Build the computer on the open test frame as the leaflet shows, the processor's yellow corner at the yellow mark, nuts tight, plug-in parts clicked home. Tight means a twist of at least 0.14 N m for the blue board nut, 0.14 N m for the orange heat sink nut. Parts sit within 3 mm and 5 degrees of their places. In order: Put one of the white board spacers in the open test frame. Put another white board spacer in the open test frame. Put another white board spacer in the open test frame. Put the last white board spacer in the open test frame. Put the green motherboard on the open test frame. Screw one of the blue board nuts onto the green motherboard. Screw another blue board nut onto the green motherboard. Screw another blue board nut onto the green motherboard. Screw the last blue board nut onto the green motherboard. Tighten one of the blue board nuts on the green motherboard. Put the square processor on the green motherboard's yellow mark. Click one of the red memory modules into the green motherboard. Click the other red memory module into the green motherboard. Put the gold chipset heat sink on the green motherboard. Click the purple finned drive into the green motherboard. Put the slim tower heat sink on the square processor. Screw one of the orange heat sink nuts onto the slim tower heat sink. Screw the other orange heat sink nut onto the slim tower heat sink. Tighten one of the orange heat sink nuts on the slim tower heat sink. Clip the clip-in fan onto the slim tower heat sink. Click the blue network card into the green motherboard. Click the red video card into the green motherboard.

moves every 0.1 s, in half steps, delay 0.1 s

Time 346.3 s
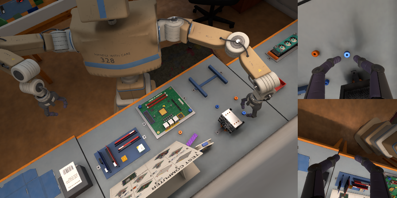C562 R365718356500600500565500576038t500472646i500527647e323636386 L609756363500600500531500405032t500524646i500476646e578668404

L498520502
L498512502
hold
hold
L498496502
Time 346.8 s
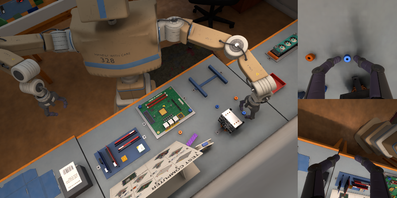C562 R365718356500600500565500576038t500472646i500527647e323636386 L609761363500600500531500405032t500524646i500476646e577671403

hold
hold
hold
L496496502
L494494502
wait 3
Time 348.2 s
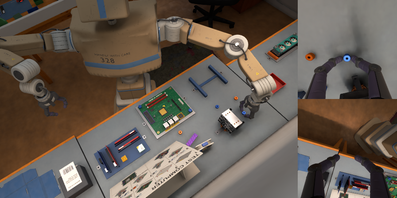C562 R365718356500600500565500576038t500472646i500527647e323636386 L608761363500600500531500405018t500516646i500481647e577671403

Lt500498499i500503499
Lt500495498i500507497
Lt500492497i500512495
Lt500491496i500514494
Lt500491496
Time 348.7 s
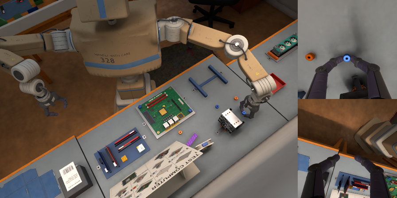C562 R365718356500600500565500576038t500472646i500527647e323636386 L608761363500600500531500405014t500514646i500483646e577671403

Li500513495
hold
hold
L498490502t500487494i500520492
L496482502t500483492i500525489
L492472503
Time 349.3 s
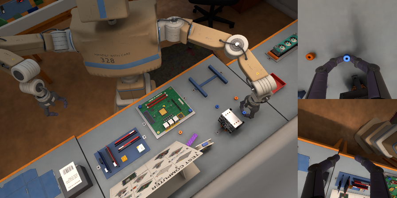C562 R365718356500600500565500576038t500472646i500527647e323636386 L608760363500600500531500405013t500513646i500484646e577671403

L484466505
L467466512500498500500
L450470521
L441474536500496500500
L439478548500492500500
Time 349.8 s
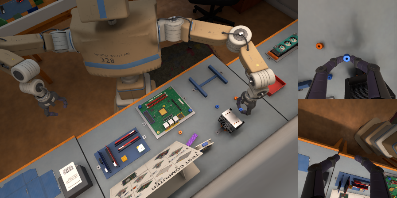C562 R365718356500600500565500576038t500472646i500527647e323636386 L601753366500600500532499405013t500513645i500484646e581667411

L436482552500488502500
L432484549500484502500
L427484539502482502500
L424486529502480502500
L421488515502480502500
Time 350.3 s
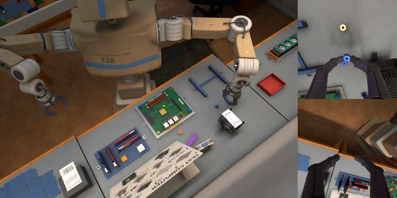C562 R365718356500600500565500576038t500472646i500527647e323635386 L584749377501600499544499410013t500513645i500484646e585668428

L418490504500480502500e495482488
L416490496500482502500
L416490490500482504500
L419492488502482504500
L419492484502482502500
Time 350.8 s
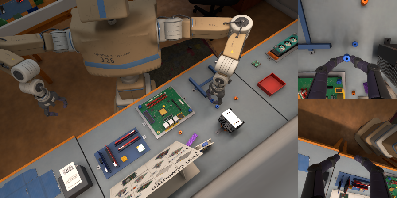C562 R365718356500600500565500576038t500472646i500527647e323635386 L562747376500600499559499419013t500513645i500484646e584665424

L417492482500480502500
L419492482500482502500
L419492482500484502500e469470432
L419492482500484502500e465470431
L421490482500486502500e457478431
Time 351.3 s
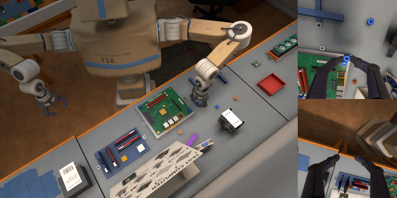C562 R365718356500600500565500576038t500472646i500527647e323635386 L541746371500600499571499430013t500513645i500484646e578658407

L421492482500490502500e453480433
L421492482
L419492482
L421492482
L421492482
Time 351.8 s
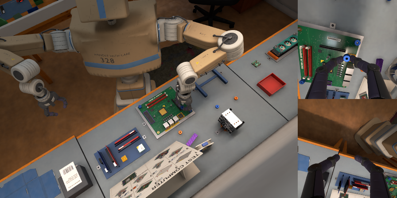C562 R365718356500600500565500576038t500472646i500527647e323636386 L520744366500600499575500434013t500513645i500484646e565652389

L421492480
L421492480
L421494478
L426496473500502500500e427494461
L432500465
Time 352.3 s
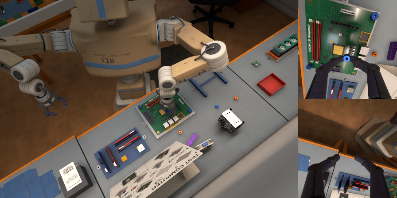C562 R365718356500600500565500576038t500472646i500527647e323635387 L499743360500600499575500434013t500513645i500484646e547650376

L443502456
L458510445
L476514436
L492518435
L500518440
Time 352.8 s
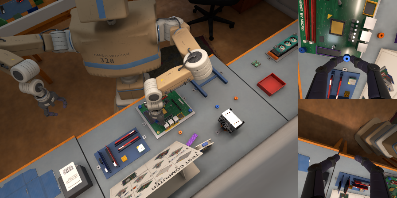C562 R365718356500600500565500576038t500472646i500527647e323636387 L487746346500600500575500433013t500513645i500484646e531652368

L501514454
L502510472
L501504488
hold
hold
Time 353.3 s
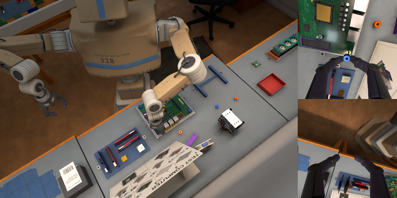C562 R365718356500600500565500576038t500472646i500527647e323636387 L487749337500600500574500433013t500513645i500484646e526656366

hold
hold
hold
L506500502
hold
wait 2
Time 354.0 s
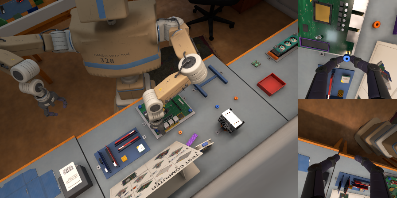C562 R365718356500600500565500576038t500472646i500527647e323636387 L487750337500600499575500433013t500513645i500484646e527656366

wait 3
L504498502
L504500502
L506504502
L506506502
L506506502500500502500
L504504502
L504504502
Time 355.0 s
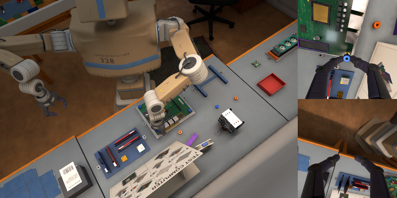C562 R365718356500600500565500576038t500472646i500527647e323636387 L488751337499600499574500433013t500513645i500484646e528657366

L502506502
L502506502
L502508502
L502508502
hold
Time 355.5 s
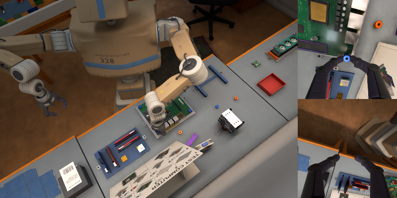C562 R365718356500600500565500576038t500472646i500527647e323636387 L488753336499600499574500433013t500513645i500484646e528658366

hold
hold
Lt500490496i500516494
Lt500498499i500503499
Lt500502500i500498500
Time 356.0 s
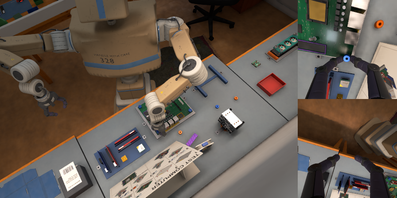C562 R365718356500600500565500576038t500472646i500527647e323636387 L488754336499600499574500433013t500513646i500484646e527659366

Lt500503500i500497500
hold
hold
Lt500503500
hold
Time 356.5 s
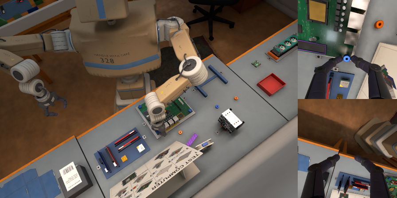C562 R365718356500600500565500576038t500472646i500527647e323636387 L488754336499600499574500433019t500517646i500481646e528659366

L503498508
L513500519500498498500t500501500
L512500529
L496498532
L480498523
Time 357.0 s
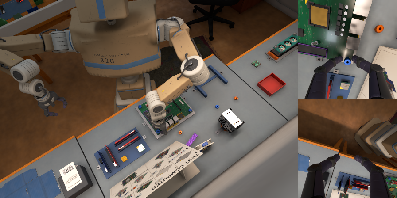C562 R365718356500600500565500576038t500472646i500527647e323636387 L490754339500600499575500434022t500520646i500481646e530659366

L480498497
L479498479
L468496474
L474496474t500494499
L510496465t500491498
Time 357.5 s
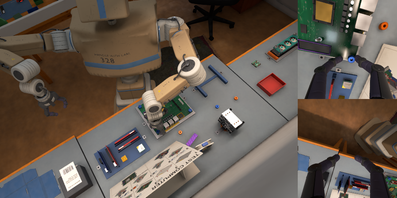C562 R365718355500600500565500576038t500472646i500527647e323636387 L485754338501600499576499434030t500527647i500481646e525659365

L540498467t500492498
L538498495t500498499
L529498522t500501500
L532498530t500502501
L524500532i500507499
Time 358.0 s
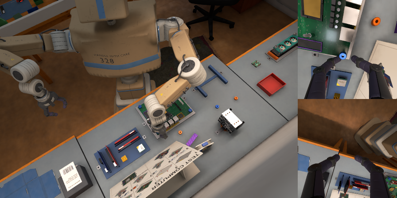C562 R365718355500600500565499576038t500472646i500527647e323635387 L489754334499600499575500434027t500518645i500475648e527659366

L489500539i500509498
L461498537
L463498509i500501500
L475498484e462496493
L470496474e456496493
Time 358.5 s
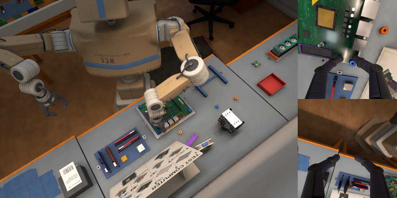C562 R365718356500600500565500576038t500472646i500527647e323636387 L488754341501600500575499434024t500522647i500482646e528660366

L476498472t500494498i500499500e466504494
L510496465t500491497
L540498469t500492498
L538496497t500499500
L529498522t500501501
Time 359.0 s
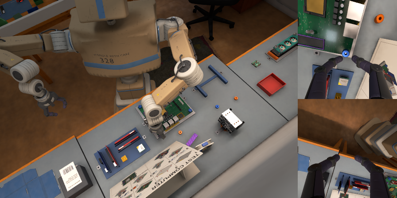C562 R365718356500600500565499576038t500472646i500527647e322635387 L487754333500600500575500434021t500518645i500481647e524659365

L532500530i500503499
L524498530i500507498
L487498539t500501500i500509498
L459498537
L465498508i500501500
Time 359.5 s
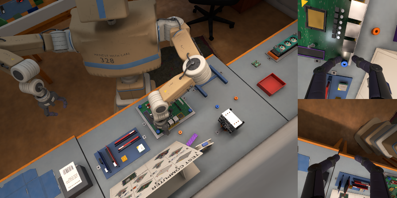C562 R365718356500600500565500576038t500472646i500527647e323635387 L491754340500600499575500434023t500519646i500480646e530659367

L475496484
L470496476
L476498474t500493498
L510498465t500491498
L540498467t500492498
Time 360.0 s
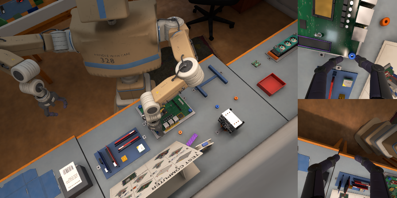C562 R365718355500600500565500576038t500472646i500527647e323635386 L484754337500600500575500434027t500525647i500482646e523660365

L540498495t500498500
L529498522t500501500i500499500
L532498530
L524498532i500507499
L489498541t500501500i500509498
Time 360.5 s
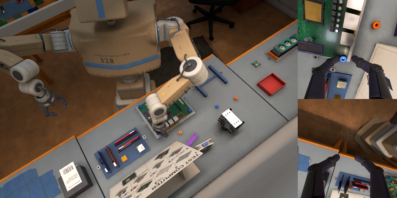C562 R365718356500600500565499576038t500472646i500527647e323635387 L491754336500600499575500434029t500519646i500474648e529659366

L461498537i500507499
L463498509i500501500
L475498482
L470498474e456496493
L476498474t500494499i500499500e466500494
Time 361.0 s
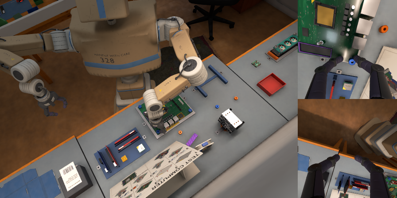C562 R365718356500600500565500576038t500472646i500527647e323635386 L487754340501600499576499435027t500525647i500482647e527660366

L510496465t500491498e492506497
L540496467t500492498e514504501
L538498497t500498500e524500504
L529498522t500501500e528498506
L532500530e532496508
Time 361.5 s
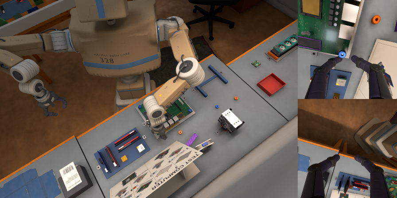C562 R365718356500600500565500576038t500472646i500527647e323635386 L489754333499600499575500434024t500518645i500478647e525659365

L524498530i500507498
L487498539i500509498
L459498537
L463498509i500501500
L477496484
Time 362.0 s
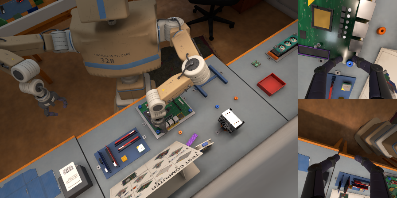C562 R365718356500600500565500576038t500472646i500527647e323636387 L488755341500600499575500434022t500520646i500481646e529659366

L470496474t500497500
L476498472t500494499
L508498465t500491498i500499500
L539498463t500492498
L534498476t500499500
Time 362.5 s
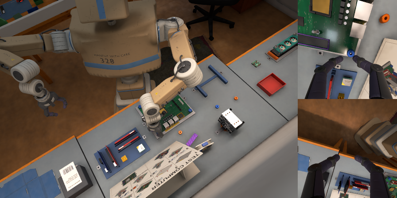C562 R365718355500600500565499576038t500472646i500527647e323636387 L485754334500600500575500434023t500520646i500481646e523660365

hold
hold
Lt500502500
L505498508t500501500i500502500
L510498523
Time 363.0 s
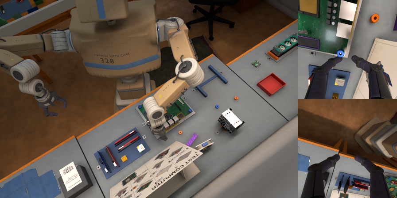C562 R365718356500600500565500576038t500472646i500527647e323636387 L489755331500600500575500434024t500519646i500479647e524660365

L518498533
L532498534i500503500
L526498530i500508498
L489498539i500510498
L459498537
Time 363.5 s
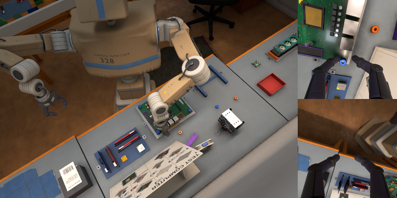C562 R365718356500600500565500576038t500472646i500527647e323636387 L493754337500600499575500434026t500520646i500477648e531659367

L461498509i500501500
L475498482i500498500
L470498474
L476498474t500493498
L510496465t500491498e486494499
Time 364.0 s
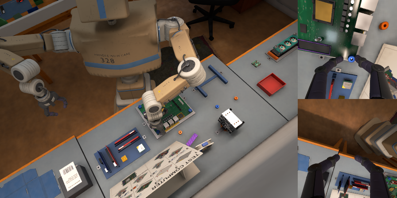C562 R365718356500600500565500576038t500472646i500527647e323636387 L485755338501600499576499434029t500527647i500482646e525660365

L540496467t500492498e506492502
L540496495t500498500e526500504
L529498522t500501500e532498506
L532500530e536500506
L524500532t500502500i500507498e526500506
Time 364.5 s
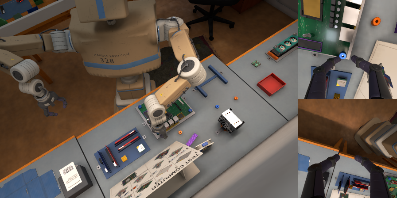C562 R365718355500600500565499576038t500472646i500527647e323636387 L489754334499600499575500434027t500518646i500475648e527659366

L489498539i500509498
L461500539
L463496507i500501500
L477498482
L470496476t500497500
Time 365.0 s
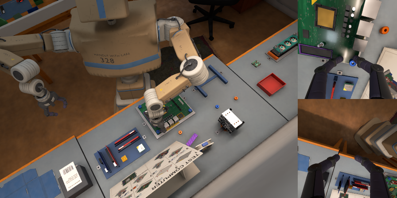C562 R365718356500600500565500576038t500472646i500527647e323635386 L487755341501600500575499434024t500523646i500482646e528659366

L476498474t500493499
L510498465t500491498
L540496467t500491498
L540496497t500498499
L529498522t500501500
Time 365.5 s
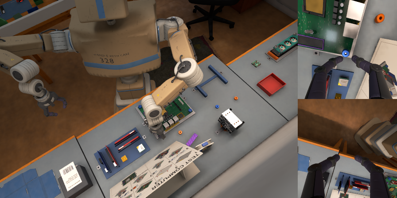C562 R365718356500600500565499576038t500472646i500527647e322635387 L487755333500600500575500434021t500518646i500481646e524660365

L532500530t500503501
L524500530i500507499
L489498539i500509498
L461498539i500507498
L463498511i500502500
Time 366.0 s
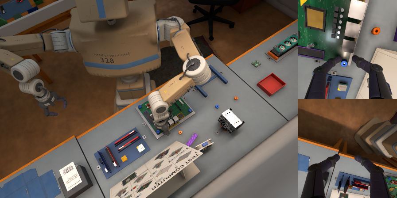C562 R365718356500600500565500576038t500472646i500527647e323635387 L491755339500600499575500434024t500520646i500480647e531659367

L475498484i500499501
L470498474i500498501
L476498472t500493498i500499500
L510496465t500491498
L540496469t500492498
